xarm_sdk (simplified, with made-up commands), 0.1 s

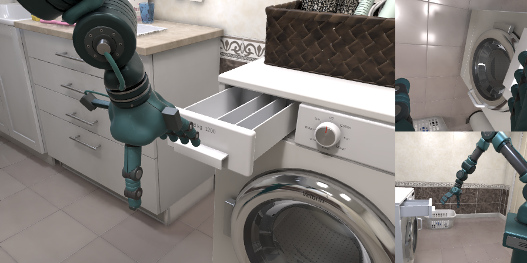R 587 -60 798, 24 23 -94, 61 72 34, 126, tips 0 -76 145, 35 74 147, 12 74 147, -12 74 147, -35 74 147. Camera 530 -578 1110, 21 88 -43, 97 -23 1
arm.set_servo_cartesian([587.0, -60.2, 798.3, 160.4, 1.8, 138.8])
arm.set_gripper_position(850)
arm.move_thumb(0.0, -75.7, 144.6)
arm.move_index(34.5, 73.6, 146.7)
arm.move_middle(11.5, 73.6, 146.7)
arm.move_ring(-11.5, 73.6, 146.7)
arm.move_little(-34.5, 73.6, 146.7)

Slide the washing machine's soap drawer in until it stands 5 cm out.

arm.set_servo_cartesian([611.1, -27.3, 777.5, 156.7, 0.5, 131.2])
